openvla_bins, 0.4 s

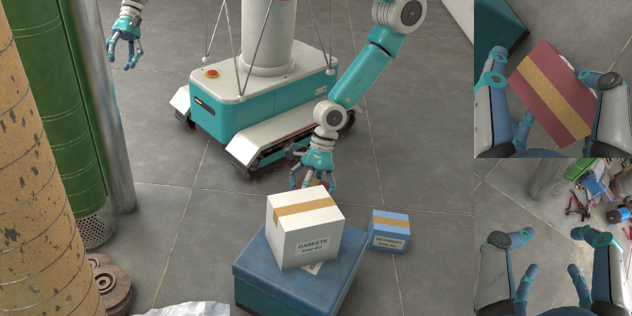R -339 -276 1223, -22 98 -4, -95 -20 24, 66, tips 0 -40 123, 39 0 123, 0 40 123, -40 0 123. L 191 94 1122, -19 94 28, -87 -29 39, 73, tips 0 45 123, 77 0 121, 0 -42 123, -81 0 120. Camera 840, 0 -79 -61

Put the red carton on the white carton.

128 128 128 128 128 128 135 128 128 128 128 128 128 128 128 128 128 128 128 151 89 72 128 126 126 118 128 128 128 128 128 128 128 128 128 128 128 128
